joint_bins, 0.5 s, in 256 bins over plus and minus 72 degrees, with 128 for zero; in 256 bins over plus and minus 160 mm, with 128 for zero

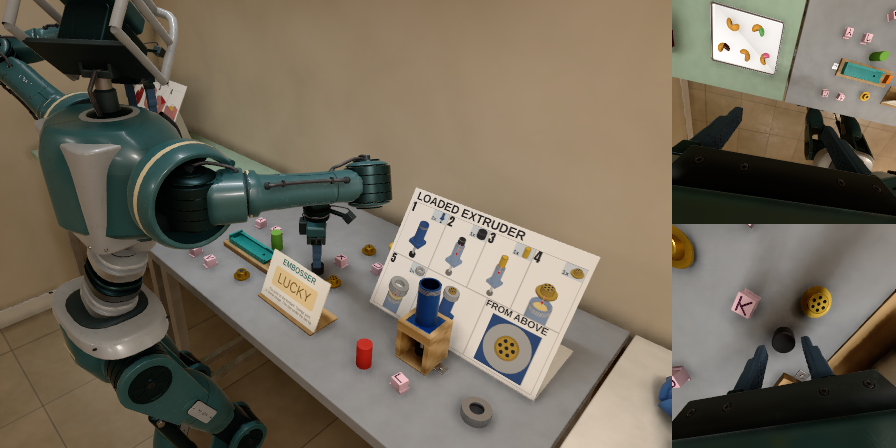R joints 88 29 -113 99 -96 66 -63, 435 -109 848, 0 0 -100, -71 -70 0, 47. L joints 35 118 -6 125 127 -101 28, 252 382 1181, 0 0 -100, 0 -100 0, 110. Torso joints 419. Base. Camera -285 -893 1546, 62 62 -49, 71 -70 1

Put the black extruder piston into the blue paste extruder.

126 127 127 125 127 127 127 110 128 128 128 128 128 128 128 255 128 128 128 128
